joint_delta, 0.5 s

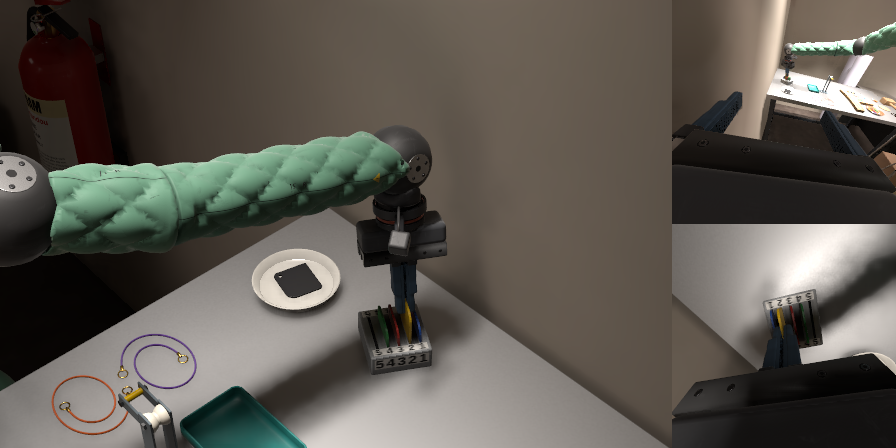R joints 10 72 -23 82 60 -82 -63, 602 -846 901, -11 -23 -97, -91 42 0, 2. L joints 9 52 -33 131 115 -33 115, 524 78 1119, 15 -99 -7, -99 -15 -1, 110. Torso joints 857. Camera -79 -1686 1962, 43 63 -65, 81 -58 -2

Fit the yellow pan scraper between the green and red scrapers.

R422571537566573529532498 L499500500500500500499500
